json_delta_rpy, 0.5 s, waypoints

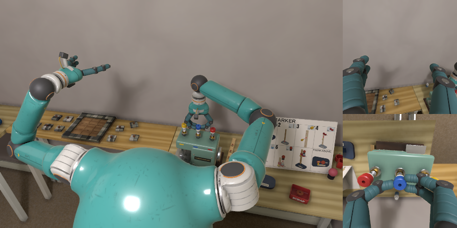R 537 -64 218, -1 -1 -100, -5 100 -1, 17, tips 0 -18 129, 12 16 130, -12 15 130. L 416 342 567, 98 -17 -7, -17 -99 -2, 126, tips 0 75 145, 12 -74 147, -12 -74 147. Base. Camera -401 -199 985, 78 22 -59, 24 -97 -4

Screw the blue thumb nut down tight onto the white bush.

{"right": {"position": {"x": -1.0, "y": -0.8, "z": -1.0}, "rotation": {"roll": -0.2, "pitch": -0.6, "yaw": -59.7}, "grip": 0.02, "thumb": {"thumb_x": 0.0, "thumb_y": 9.4, "thumb_z": -5.0}, "index": {"index_x": 0.0, "index_y": -9.0, "index_z": -4.8}, "middle": {"middle_x": 0.0, "middle_y": -7.6, "middle_z": -3.9}}, "left": {"position": {"x": -0.3, "y": -0.1, "z": 0.6}, "rotation": {"roll": 0.1, "pitch": 0.0, "yaw": -0.1}}, "base": {"forward": 0.0, "left": -0.1, "turn_left": 0.0}}
